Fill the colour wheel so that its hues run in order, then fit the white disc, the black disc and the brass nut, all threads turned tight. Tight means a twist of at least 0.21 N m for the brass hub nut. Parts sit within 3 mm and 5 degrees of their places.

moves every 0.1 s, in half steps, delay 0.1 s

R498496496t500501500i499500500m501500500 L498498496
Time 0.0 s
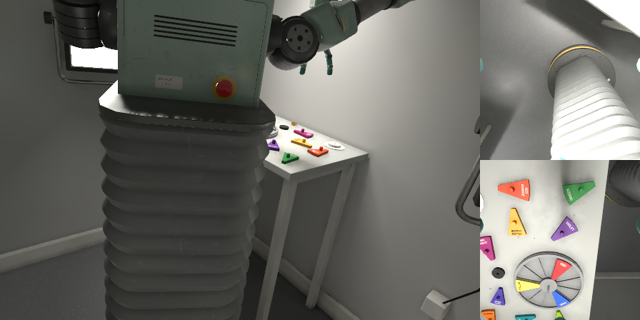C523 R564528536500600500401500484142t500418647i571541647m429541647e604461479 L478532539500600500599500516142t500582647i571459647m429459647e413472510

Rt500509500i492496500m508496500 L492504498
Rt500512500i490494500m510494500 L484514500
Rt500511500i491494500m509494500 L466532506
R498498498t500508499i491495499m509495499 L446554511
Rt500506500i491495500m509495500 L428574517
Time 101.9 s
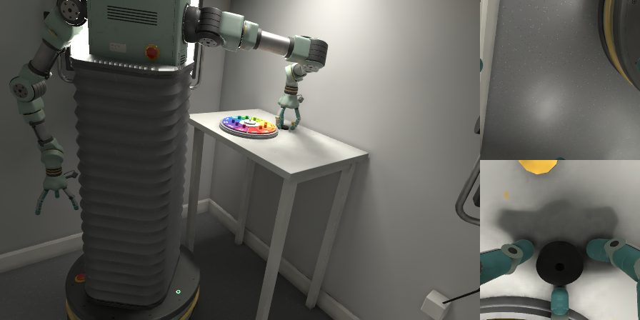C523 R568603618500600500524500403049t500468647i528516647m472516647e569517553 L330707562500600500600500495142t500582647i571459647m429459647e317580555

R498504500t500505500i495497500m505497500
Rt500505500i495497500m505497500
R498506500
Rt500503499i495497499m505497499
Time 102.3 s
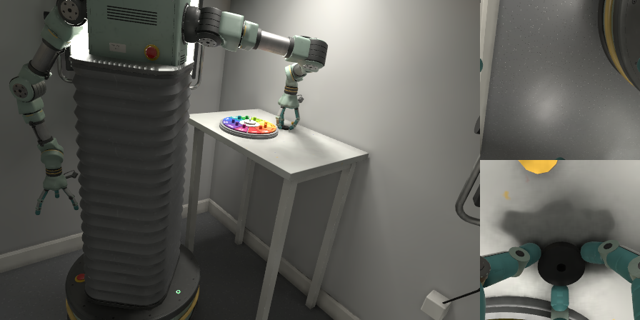C523 R568603618500600500524500403040t500473647i525514647m476514647e569517553 L330707562500600500600500495142t500582647i571459647m429459647e317580555

R500508498t500509496i488493495m512493495
Rt500515494i481489491m519489491
Rt500513495i483490492m517490492
R500502498i483491493m517490493
R500488498i483491493
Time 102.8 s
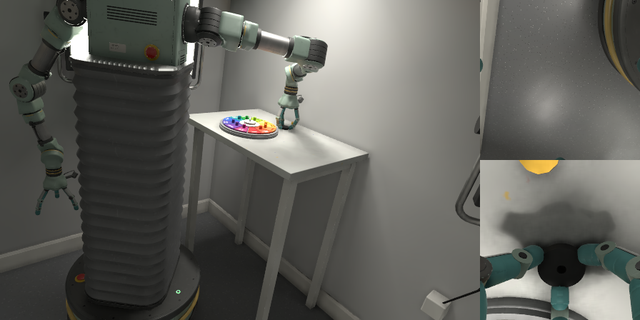C523 R568603618500600500524500403036t500475645i523513645m477513645e569517553 L330707562500600500600500495142t500582647i571459647m429459647e317580555

R498466498
R496432496500498500500t500513495m518490492
R488406492500496500500
R460404477500494500500t500512496i484492494m517491493
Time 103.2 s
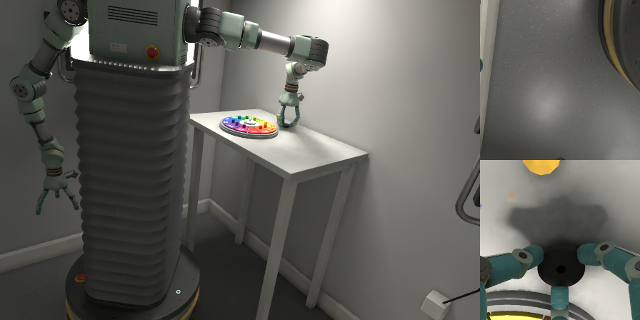C523 R568596618500600500525500403036t500475645i523513646m477513646e570514551 L330707563500600500600500495142t500582647i571459647m429459647e317580555

R427420463500494500500
R401450449500494500500t500511496i485492494m515491493
R387476444500494500500t500510496i485493494m514491494
R379492442500494500500t500509497i487494495m513492495
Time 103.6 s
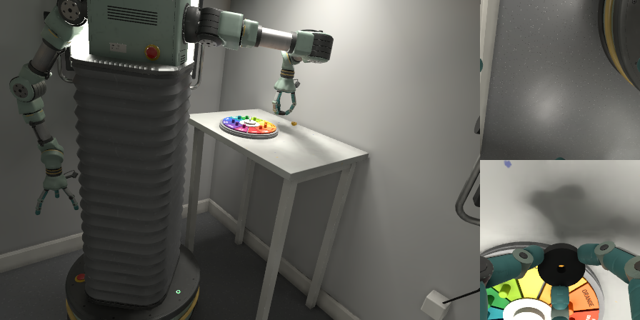C523 R555584612500600500528500404036t500475646i523513646m477513646e571510545 L330707562500600500600500495142t500582647i571459647m429459647e317580555

R379498440500494500500t500508497m512493495
R385500442i488494495
R397504447500496502500i489495496m512494495
R423510461t500507497m511494495
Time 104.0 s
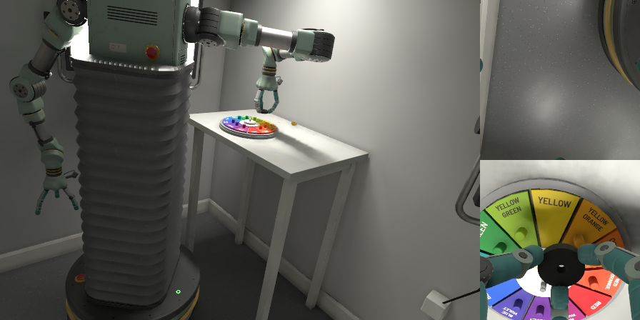C523 R534584602501600501531500405036t500475646i523513646m477513646e571510544 L330707562500600500600500495142t500582647i571459647m429459647e317580555

R452514475498498502500i490495496m511494496
R478510486
R490504494i489495495m512493495
Rt500509497i488494495m513493495
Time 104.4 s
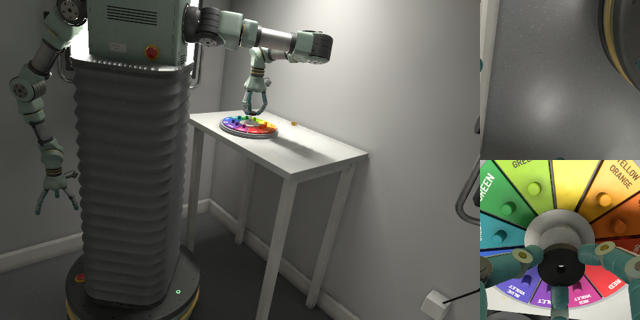C523 R526586598500600500532500405037t500475646i523513646m476513646e571512546 L330707562500600500600500495142t500582647i571459647m429459647e317580555

hold
Ri487494495m514493494
R500498498
R502500500
R502504502
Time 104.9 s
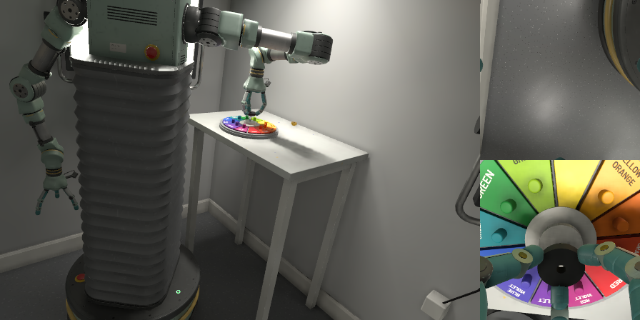C523 R526586598500600500532500405036t500475646i523513646m477513646e571512546 L330707562500600500600500495142t500582647i571459647m429459647e317580555

R502508502
R500510502
R500512500
R498512498i488494496
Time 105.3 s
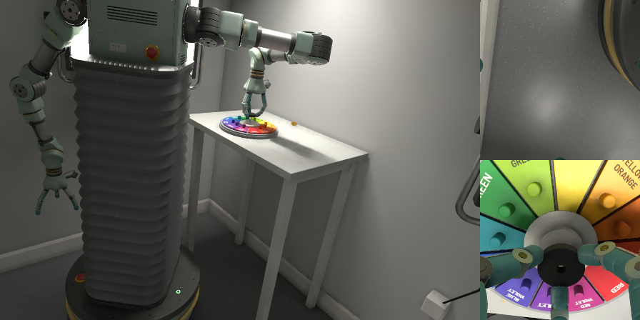C523 R526589599500600500532500405036t500475646i523513646m477513646e571513547 L330707562500600500600500495142t500582647i571459647m429459647e317580555

R498512498
R500510498
R500510498
R500510498t500508497m512493495
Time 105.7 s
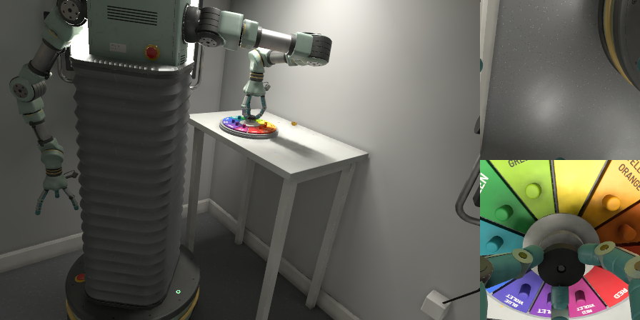C523 R526591599500600500532500405036t500475646i523513646m477513646e571514547 L330707562500600500600500495142t500582647i571459647m429459647e317580555

R498512498
R498512498i488495495
R500514498
R500512500
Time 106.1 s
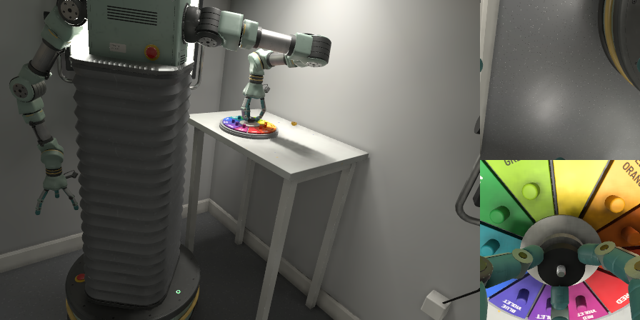C523 R526593599500600500532500405036t500475646i523513646m477513646e570514548 L330707562500600500600500495142t500582647i571459647m429459647e317580555

R500510498
R500498498
Rt500509497i487494495m514493495
hold
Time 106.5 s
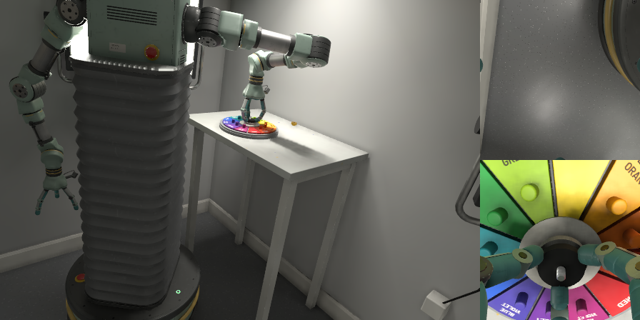C523 R526594599500600500532500405036t500475646i523513646m477513646e570515548 L330707562500600500600500495142t500582647i571459647m429459647e317580555

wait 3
Rt500508497i488494496m513493495
R498496498t500504499i494497498m506497498
Rt500499500i500501500m500500501
R498494498t500498500i501501500m499501500
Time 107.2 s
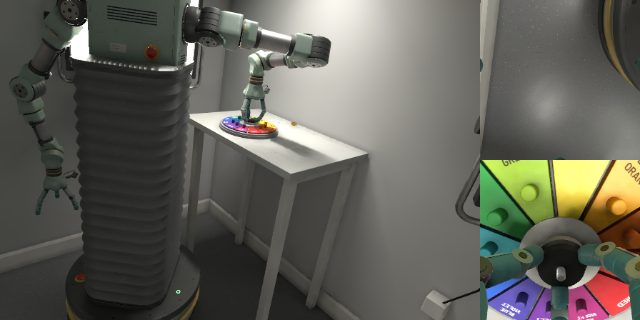C523 R526594599500600500532500405037t500474646i523514646m476513646e570515548 L330707562500600500600500495142t500582647i571459647m429459647e317580555

R500490498t500497500i502501500m498501500
R500480498500496500500t500496500i503502500m497502499
R502468500500492500500t500495500i505502500m496503500
R514458510500472498500t500495500i504502500m497502500
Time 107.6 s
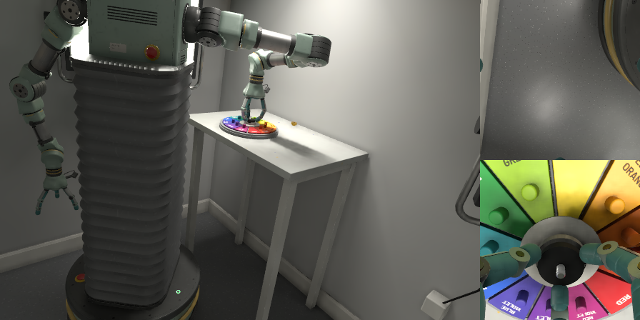C523 R526592599500600500533500406044t500471646i526515646m474515646e571514547 L330707562500600500600500495142t500582647i571459647m429459647e317580555

R530454520498450498500
R546464531498428498500
R555476537498418498500
R561490541498414496500
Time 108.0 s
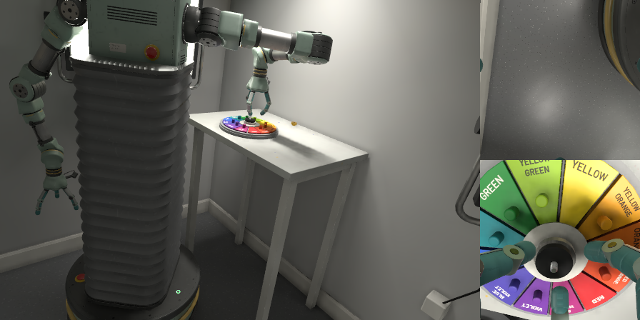C523 R532585603501600499561499421051t500466646i529517646m471516646e571512547 L330707562500600500600500495142t500582647i571459647m429459647e317580555

R563494543498414496500
R563496541498412496500
R561496541498412496500
R561496541500412496500
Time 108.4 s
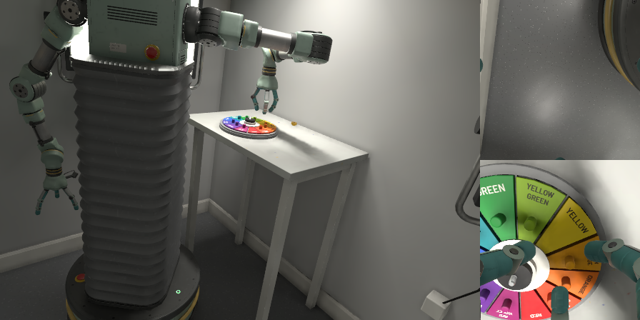C523 R543584610503600499592496462051t500466646i529517646m471517646e571512549 L330707562500600500600500495142t500582647i571459647m429459647e317580555

R561498541500412496500
R563498541502412496500
R563498541502412494500
R563496541502412494500
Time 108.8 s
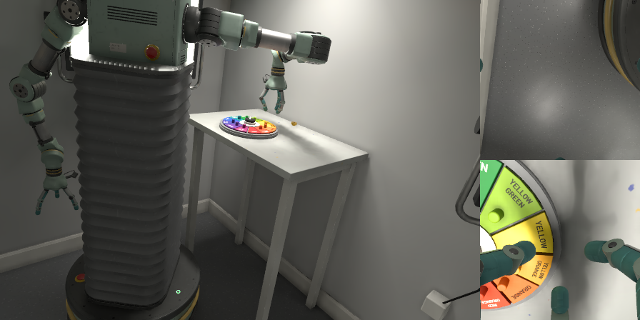C523 R555585618506600501599494514051t500466646i529517646m471517646e570513551 L330707562500600500600500495142t500582647i571459647m429459647e317580555

R565496543502416494500
R577496551502432496500
R589500559502454498500
R589514561500476498500
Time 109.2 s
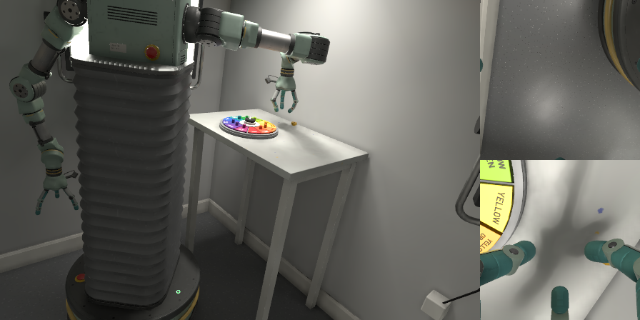C523 R567584627507600505581492557051t500466646i529517646m471517646e569514555 L330707562500600500600500495142t500582647i571459647m429459647e317580555

R579530555
R550540535500496498500
R524538516e490512526
R504524502
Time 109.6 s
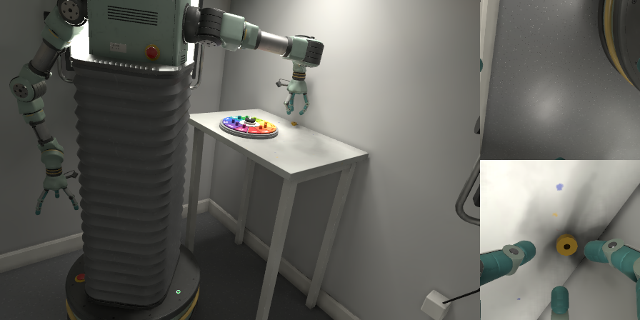C523 R580590636506600505577492563051t500466646i529517646m471517646e567518564 L330707563500600500600500495142t500582647i571459647m429459647e317580555

hold
hold
hold
hold
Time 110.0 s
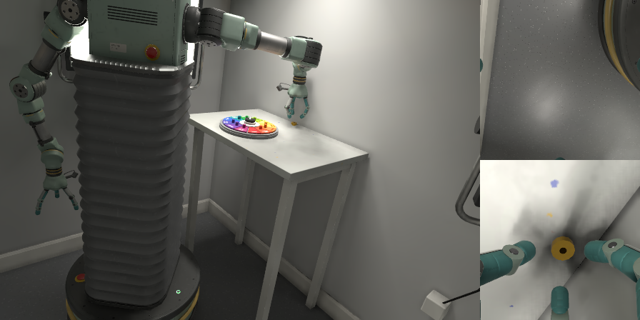C523 R580592636507600505577491563051t500466646i529517646m471517646e567518564 L330707562500600500600500495142t500582647i571459647m429459647e317580555

R500502498t500503500i497498500m503498500
R500508498t500504500m504498500
R502518498i497498500
R502528500t500499500i500500501m501500500
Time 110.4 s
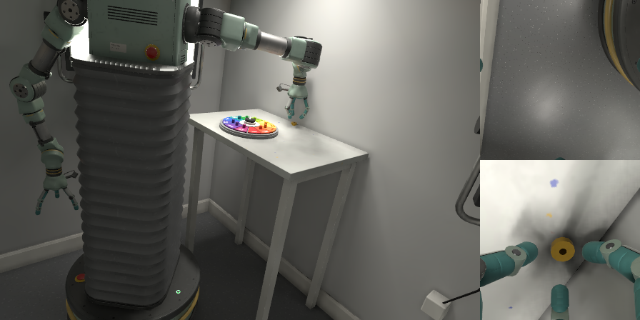C523 R581594636507600505577491563044t500470646i526515646m474515646e567519565 L330707562500600500600500495142t500582647i571459647m429459647e317580555

R502536502t500505499i493496498m507496498
R502536502t500502500i498499500m501499500
R502528500t500506499i493496498m507496498
R500518498t500500501i501501501m498501501
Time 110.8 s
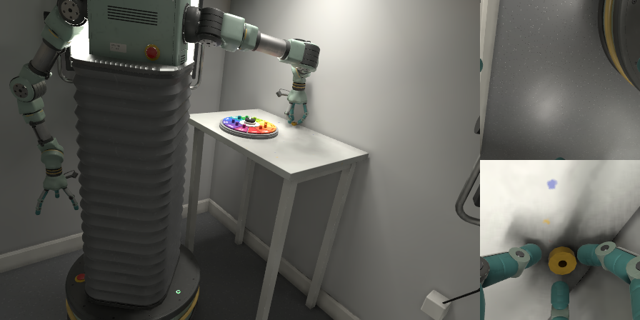C523 R581601636507600505577491563037t500473646i523513646m478513646e566521567 L330707562500600500600500495142t500582647i571459647m429459647e317580555

Rt500504499i495497498m505497498
R498500498t500498501i503501501m497502501
hold
hold
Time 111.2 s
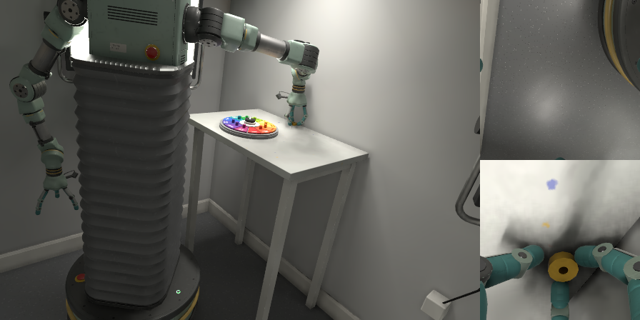C523 R582602636507600505577491563036t500473646i523513646m478513646e565522567 L330707562500600500600500495142t500582647i571459647m429459647e317580555

hold
R498496498500498502500t500504500i497499500m502498500
Rt500505500i492496500m508495500
R498498498500496500500
Rt500505500i496498500m503498500
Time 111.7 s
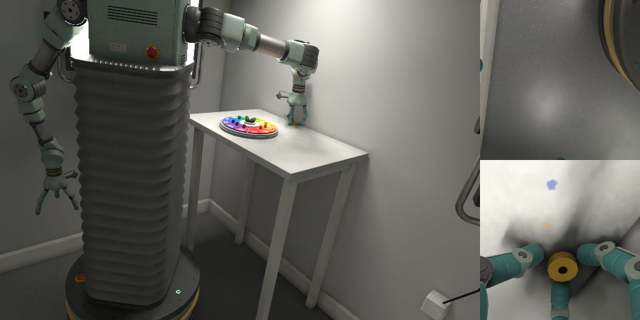C523 R581602636506600505576492564030t500476646i520512646m480511646e565522567 L330707562500600500600500495142t500582647i571459647m429459647e317580555

R498498498500496500500t500505500
R498496498500496500500t500501500i499499500m501500500
Rt500504498i492495497m508496497
R498496498502496500500t500509495i484491492m516491492
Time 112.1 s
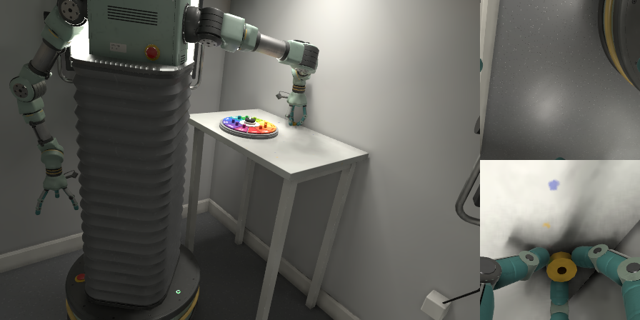C523 R581602636506600505575492566025t500480647i518510647m482510646e565522567 L330707562500600500600500495142t500582647i571459647m429459647e317580555

Rt500515492i479488487m521488487
R500492498t500514493i480490488m520489488
R500482498
R498466498t500514493i479489488m521490488
